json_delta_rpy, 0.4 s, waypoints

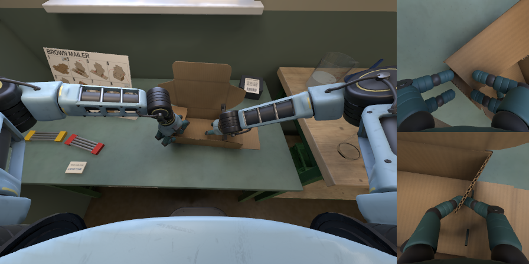R 499 -103 21, 48 1 -88, 4 -100 1, 0, tips 21 -5 130, 19 8 130, -19 67 129, -19 -65 125. L 435 97 73, 15 -6 -99, 72 -68 15, 26, tips 19 21 109, 19 -21 109, -19 -20 109, -19 20 109. Base. Head 0 57. Camera 119 -1 583, 54 0 -84, 0 -100 0

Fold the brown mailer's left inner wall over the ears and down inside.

{"right": {"position": {"x": 0.2, "y": 0.4, "z": -11.7}, "rotation": {"roll": 1.0, "pitch": 0.3, "yaw": 0.3}, "thumb": {"thumb_x": -2.6, "thumb_y": 24.6, "thumb_z": -15.9}, "index": {"index_x": 0.0, "index_y": -37.9, "index_z": -30.3}, "middle": {"middle_x": 0.0, "middle_y": -2.6, "middle_z": 1.3}, "ring": {"ring_x": 0.0, "ring_y": -0.9, "ring_z": -0.3}}, "left": {"position": {"x": 0.7, "y": 11.9, "z": 25.9}, "rotation": {"roll": -6.0, "pitch": -3.1, "yaw": -3.4}, "grip": 0.62, "thumb": {"thumb_x": -0.2, "thumb_y": 18.5, "thumb_z": 11.1}, "index": {"index_x": 0.0, "index_y": -26.7, "index_z": 12.1}, "middle": {"middle_x": 0.0, "middle_y": -16.0, "middle_z": 10.0}, "ring": {"ring_x": 0.0, "ring_y": 20.5, "ring_z": 11.1}}, "base": {"forward": -0.1, "left": -0.1, "turn_left": 0.0}, "head": {"pan": 0.9, "tilt": 0.0}}
